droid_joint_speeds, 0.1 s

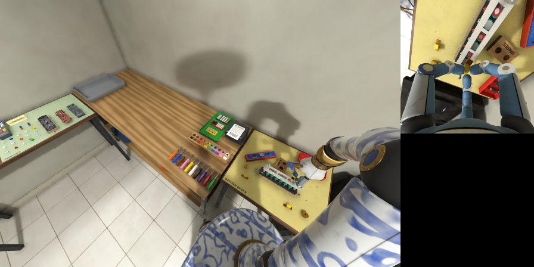R joints -13 19 -20 117 8 45 -10, 452 -27 898, 0 -1 -100, 100 -2 0, 11, tips 0 -14 132, 12 7 132, -12 6 132. Torso joints 486. Base. Camera 2 197 1505, 51 38 -77, 59 -81 0

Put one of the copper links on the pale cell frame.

[0.04, 0.11, 0.03, 0.00, 0.06, -0.11, -0.05, 1.00, 0.000, 0.000, 0.000, 0.000, 0.000, 0.000, 0.000, 0.000, 0.000, 0.000, 0.000, 0.000, 0.00]
